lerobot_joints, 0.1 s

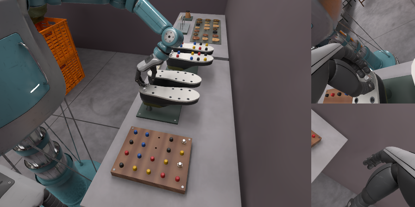R joints 29 35 -29 137 24 -107 46, 407 -197 240, 0 0 -100, 100 0 0, 96, tips 15 -12 123, 21 106 124, 4 106 125. L joints 81 57 -104 80 117 -87 -131, 369 361 126, 0 0 -100, 84 54 0, 19, tips 15 -29 125, 24 -63 125, 6 -64 125. Torso joints 401. Base. Camera 627 -218 586, -26 68 -68, 94 34 -1
{"right_j1.pos": 29.5, "right_j2.pos": 34.8, "right_j3.pos": -29.1, "right_j4.pos": 136.9, "right_j5.pos": 24.3, "right_j6.pos": -106.7, "right_j7.pos": 46.1, "right_grip.pos": 100, "right_thumb_x.pos": 15.0, "right_thumb_y.pos": -12.0, "right_thumb_z.pos": 123.1, "right_index_x.pos": 21.2, "right_index_y.pos": 105.6, "right_index_z.pos": 124.3, "right_middle_x.pos": 4.0, "right_middle_y.pos": 106.3, "right_middle_z.pos": 125.3, "left_j1.pos": 80.9, "left_j2.pos": 57.3, "left_j3.pos": -104.1, "left_j4.pos": 79.7, "left_j5.pos": 117.2, "left_j6.pos": -87.3, "left_j7.pos": -131.2, "left_grip.pos": 20, "left_thumb_x.pos": 15.1, "left_thumb_y.pos": -29.5, "left_thumb_z.pos": 124.6, "left_index_x.pos": 24.0, "left_index_y.pos": -63.5, "left_index_z.pos": 125.3, "left_middle_x.pos": 6.3, "left_middle_y.pos": -63.8, "left_middle_z.pos": 125.1, "t1.pos": 401.0, "forward.pos": 0.0, "left.pos": 0.0, "turn_left.pos": 0.0}

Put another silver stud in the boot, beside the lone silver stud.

{"right_j1.pos": 29.5, "right_j2.pos": 34.8, "right_j3.pos": -29.2, "right_j4.pos": 136.9, "right_j5.pos": 24.3, "right_j6.pos": -106.7, "right_j7.pos": 46.1, "right_grip.pos": 100, "right_thumb_x.pos": 15.0, "right_thumb_y.pos": -12.0, "right_thumb_z.pos": 123.1, "right_index_x.pos": 21.2, "right_index_y.pos": 105.6, "right_index_z.pos": 124.3, "right_middle_x.pos": 4.0, "right_middle_y.pos": 106.3, "right_middle_z.pos": 125.3, "left_j1.pos": 79.2, "left_j2.pos": 65.5, "left_j3.pos": -102.9, "left_j4.pos": 84.0, "left_j5.pos": 124.4, "left_j6.pos": -73.9, "left_j7.pos": -112.8, "left_grip.pos": 19, "left_thumb_x.pos": 15.1, "left_thumb_y.pos": -30.2, "left_thumb_z.pos": 124.6, "left_index_x.pos": 24.1, "left_index_y.pos": -64.2, "left_index_z.pos": 125.3, "left_middle_x.pos": 6.3, "left_middle_y.pos": -63.9, "left_middle_z.pos": 125.1, "t1.pos": 401.1, "forward.pos": 0.0, "left.pos": 0.0, "turn_left.pos": 0.0}
